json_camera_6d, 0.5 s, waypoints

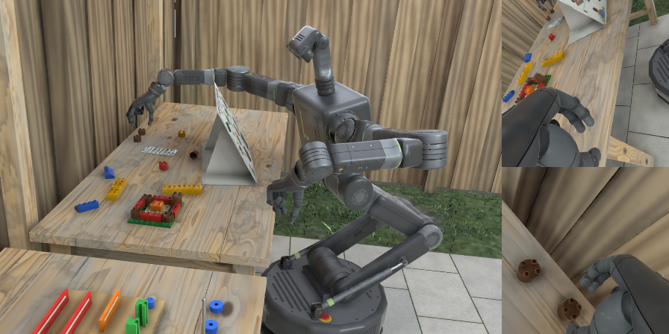R -467 -189 2140, -6 92 38, -98 2 -22, 52, tips 15 14 124, 24 81 125, 6 81 126, -10 40 66, -22 39 60. L 94 126 1326, -6 92 38, 54 35 -76, 28, tips 15 -25 124, 24 -68 125, 6 -68 125, -10 -40 66, -21 -39 60. Base. Camera 724, 6 -92 -38
{"right": {"position": [-0.467, -0.189, 2.140], "rotation": [0.208, 0.381, -0.901, -0.976, 0.024, -0.215], "gripper": 0.052, "thumb": [0.015, 0.014, 0.124], "index": [0.024, 0.081, 0.125], "middle": [0.006, 0.081, 0.126], "ring": [-0.010, 0.040, 0.066], "little": [-0.022, 0.039, 0.060]}, "left": {"position": [0.094, 0.126, 1.326], "rotation": [0.840, -0.156, 0.520, 0.539, 0.353, -0.765], "gripper": 0.028, "thumb": [0.015, -0.025, 0.124], "index": [0.024, -0.068, 0.125], "middle": [0.006, -0.068, 0.125], "ring": [-0.010, -0.040, 0.066], "little": [-0.021, -0.039, 0.060]}, "base": [0.000, 0.000, 0.000]}

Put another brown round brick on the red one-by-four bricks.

{"right": {"position": [-0.469, -0.161, 2.152], "rotation": [0.208, 0.387, -0.898, -0.977, 0.030, -0.213], "gripper": 0.035, "thumb": [0.015, 0.022, 0.124], "index": [0.024, 0.071, 0.125], "middle": [0.006, 0.069, 0.126], "ring": [-0.010, 0.040, 0.066], "little": [-0.021, 0.039, 0.060]}, "left": {"position": [0.094, 0.126, 1.326], "rotation": [0.840, -0.156, 0.520, 0.539, 0.353, -0.765], "gripper": 0.028, "thumb": [0.015, -0.025, 0.124], "index": [0.024, -0.068, 0.125], "middle": [0.006, -0.068, 0.125], "ring": [-0.010, -0.040, 0.066], "little": [-0.021, -0.039, 0.060]}, "base": [0.000, 0.000, 0.000]}
